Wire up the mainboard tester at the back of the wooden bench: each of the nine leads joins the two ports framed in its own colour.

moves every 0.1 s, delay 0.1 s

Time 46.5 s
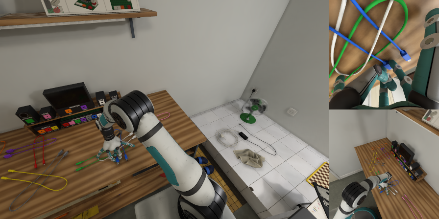C543 R425693346511595471533469411029t500528600i612464630m514514652r487514652l389464629e478565317

hold
R501502501
R501500501
R501496500
R501492499
R501487499
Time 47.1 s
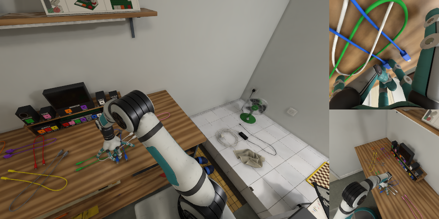C543 R425692346511595471533469411026t500528600i612464630m513511651r487511651l389464629e478565316

R502485500
R501490500
R501496500
hold
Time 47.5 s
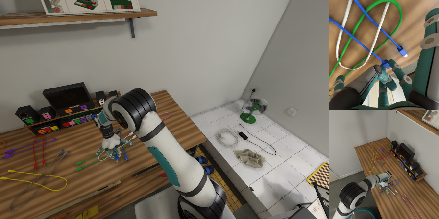C543 R425688346511595471533469411025t500528600i612464630m514510651r487510651l389464629e480562315

hold
Ri496501503l508502507
Ri481506513l520506514
Ri478507514l524508515
Ri475508514l525508513
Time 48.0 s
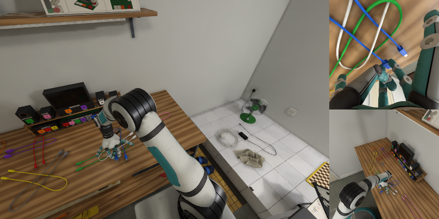C543 R425687346511595471533469411025t500528600i607465633m514510651r487510651l395466635e480562315

Ri474509511l526509510
Ri474509508l525508507
Ri475508506l524508506
Ri478507504l521507504
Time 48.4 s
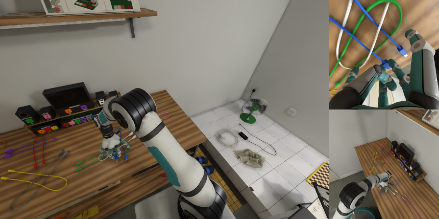C543 R425687346511595471533469411025t500528600i576475649m514510651r487510651l426476650e480562315

Ri480506503l519506503
Ri481506502l520506501
Ri481506501l520506500
hold
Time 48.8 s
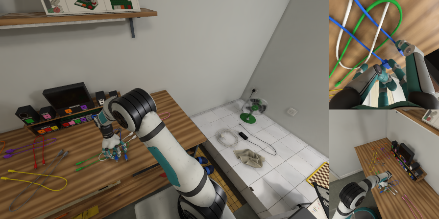C543 R425687346511595471533469411025t500528600i554482653m514510651r487510651l447483654e480562315

hold
Ri498501498l502501498
Ri477508494l520507496
Ri481506497l517506497
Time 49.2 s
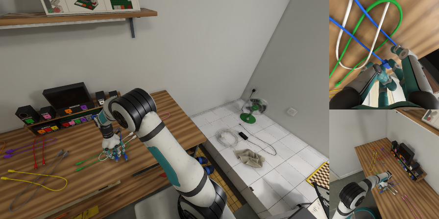C543 R425687346511595471533469411025t500528600i538488654m514510651r487510651l464488653e480562315

Rl516505498
Ri485505497l516505496
Ri486504496l513504496
hold
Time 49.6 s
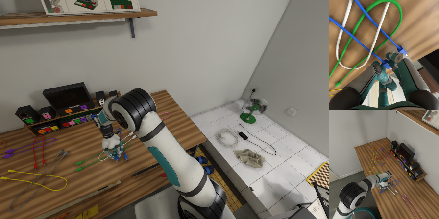C543 R425687346511595471533469411025t500528600i519494650m514510651r487510651l482494650e480562315

Ri493502497l506503497
hold
hold
R501487499
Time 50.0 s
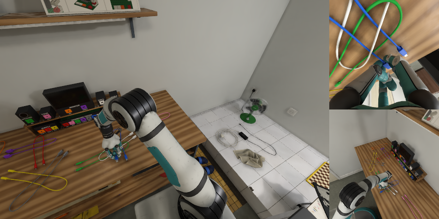C543 R425687346511595471533469411025t500528600i511495649m513511651r487510651l489495648e480562315

R501475499
R502469499
R502472500
R501482500
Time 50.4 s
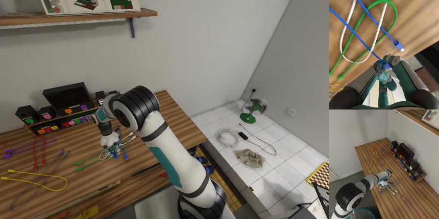C543 R425681346511595471533469411026t500528600i511495648m514511651r487510651l489495648e483558312

hold
hold
hold
hold
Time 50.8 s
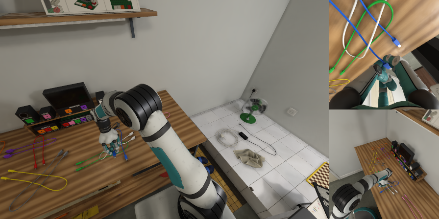C543 R425675346511595471533469411025t500528600i510495648m514511651r487510651l489495648e484557311

hold
B500502500
B501512500
B503527500
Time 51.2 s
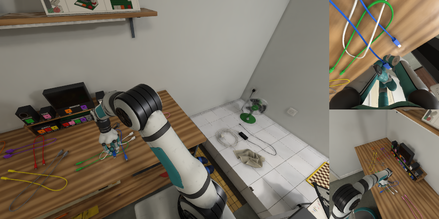C543 R425675346511595471533469411026t500528600i510495648m514511651r487510651l489495648e484557311

B504539500
B504542500
B503534500
B501518500
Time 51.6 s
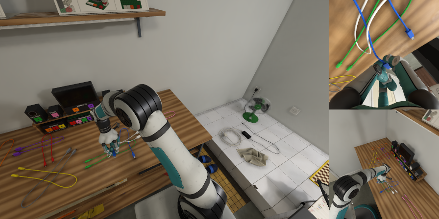C543 R421679348511595471533469411026t500528600i510495648m514511651r487510651l489495648e481561313

hold
hold
hold
hold
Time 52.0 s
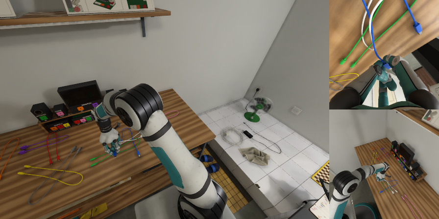C542 R426673352511595471533469411026t500528600i510495648m514511651r487510651l489495648e485555317

hold
hold
hold
R502498502502506499500
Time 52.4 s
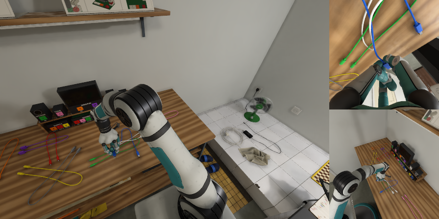C543 R426674347511595471534469411026t500528600i510495648m514511651r487510651l489495648e485556313

R502498505503513497500
R502497511505520496500
R502496517506525495500
R503495521506527496500
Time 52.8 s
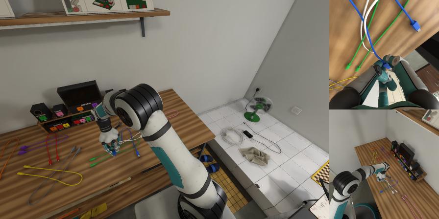C543 R426674350510596474517472405025t500528600i510495648m514511651r487510651l489495648e485556314

R503495523506527497500
R503494525507527497500
R503494525507526497500
R503494526506526498500
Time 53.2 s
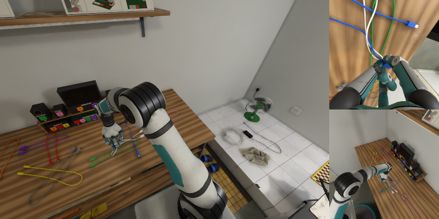C543 R426672358506597478481480404026t500528600i510495648m514511651r487510651l489495648e487555316

R503494528506527499500
R504494528505527499500
R504494528505527499500
R503495529505527499500
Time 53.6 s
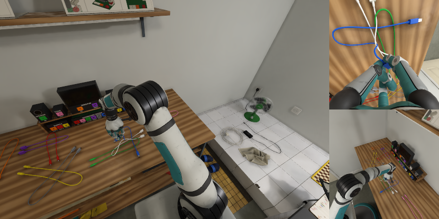C543 R427670371502599486444489418025t500528600i510495648m514511651r487510651l489495648e489556319

R503494530506527500500
R503494529506526501500
R503494529505526501500
R503495530504527501500
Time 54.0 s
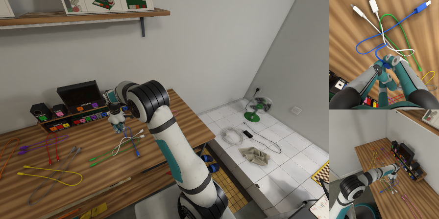C543 R428668385498600494414495450026t500528600i510495648m514511651r487510651l489495648e490558322

R503494531505527502500
R503494531505527503500
R503494530504527503500
R503495530504527503500
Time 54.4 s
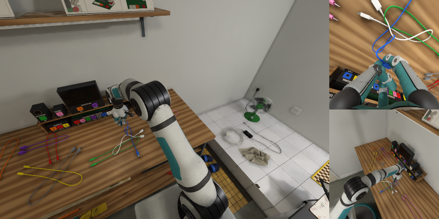C543 R428666397495600501402495482025t500528600i510495648m514511651r487510651l489495648e491560326

R502495531504527504500
R502495531504527505500
R503495531504527505500
R502495530504526505500
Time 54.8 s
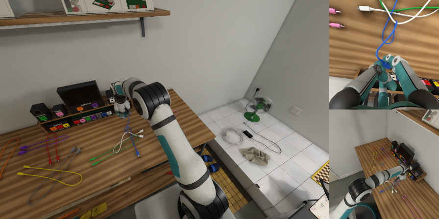C543 R429664411492599509403490523026t500528600i510495648m514511651r487510651l489495648e491564330

R501495530504526506500
R501496530504527507500
R501497529504527507500
R500499527503526507500
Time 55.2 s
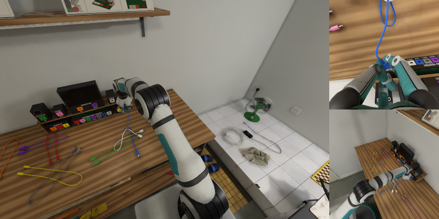C543 R429663426489598519424479561026t500528600i510495648m514511651r487510651l489495648e491569335

R499499525503525508500
R499500519502520507500
R500500512501514505500
R500500505501507502500
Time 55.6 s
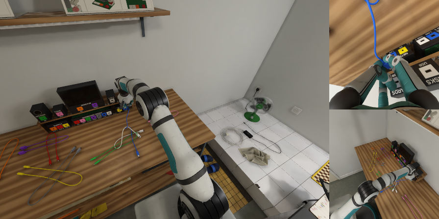C543 R428663437487596527453470583026t500528600i510495648m514511651r487510651l489495648e491574338

R501499501501502501500
hold
hold
hold
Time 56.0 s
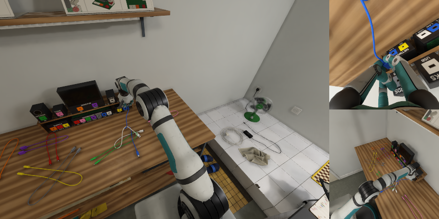C543 R428663439487595528459469586026t500528600i510495648m514511651r487510651l489495648e490575339

R498512497500501500500
R494525495499502500500
R493532496
R494529500
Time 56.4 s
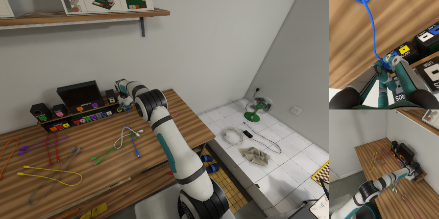C543 R426669438487595528460470586026t500528600i510495648m514511651r487510651l489495648e489578340

R495527503
R495523505
R495516505
R496510505
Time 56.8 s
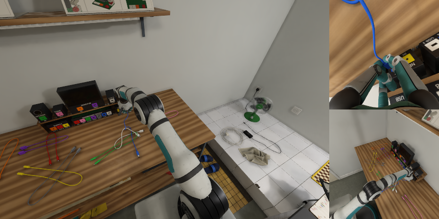C543 R423681439487595527460470587026t500528600i510495648m514511651r487510651l489495648e486586342

R498505505
R499502505
R499499505
R499499504
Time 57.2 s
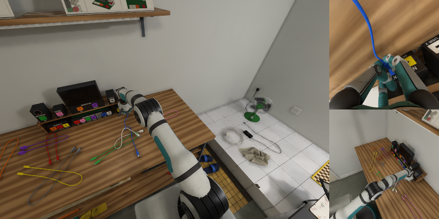C543 R422684441487595527460470587025t500528600i510495648m514511651r487510651l489495648e485591344

R500499502
R500499502
R500498502
R500498502
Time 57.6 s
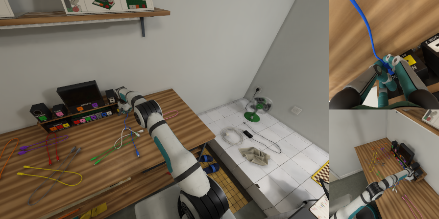C543 R421684443487595528460470587026t500528600i510495648m514511651r487510651l489495648e484594345

R500498502
R500499502
hold
hold
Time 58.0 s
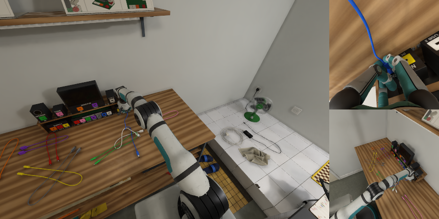C543 R420684444487595528460470587025t500528600i510495648m514511651r487510651l489495648e484596346

hold
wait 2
R502499500
R501499501501499500500
R501499502
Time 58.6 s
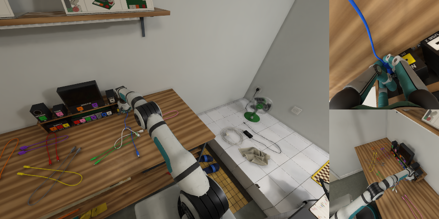C543 R420684444487595528460470587026t500528600i510495648m514511651r487510651l489495648e484596346

hold
R501498501
hold
hold
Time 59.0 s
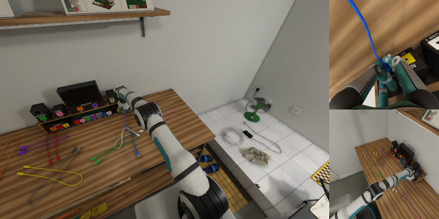C543 R420684445487595528459469586026t500528600i510495648m514511651r487510651l490496648e484597346

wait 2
R501499500500501501500i497503498
Ri495505497l505504498
R500499501i494507496l507505497
R500499502i492508495l509506496
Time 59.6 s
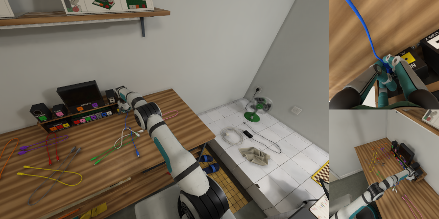C543 R420684445487595528460469586026t500528600i509496648m514511651r487510651l490496648e484598346

R500499502i491509494l510507494
R500499502i490509493l511508493
hold
hold
